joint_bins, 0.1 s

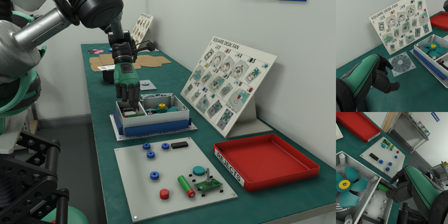R joints 137 13 -119 106 112 -100 168, 428 -73 95, 0 1 -100, 1 -100 -1, 12, tips 15 28 124, 15 66 125, 6 44 74, -10 40 66, -22 39 59. L joints 117 89 -89 129 90 -63 42, 465 244 169, -3 -29 -96, -99 10 0, 29, tips 15 -16 125, 15 -77 125, 6 -44 74, -10 -40 66, -21 -39 60. Torso joints 166. Base. Camera 288 -856 433, 29 86 -42, 95 -31 2

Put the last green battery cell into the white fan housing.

130 135 126 135 121 130 120 35 128 128 128 128 128 128 128 128 128 128 128 128 128 128 128 128 128 128 128 128 128 128 79 128 128 128 128 128 128 128 128 128 128 128 128 128 128 128 128 128 128 128
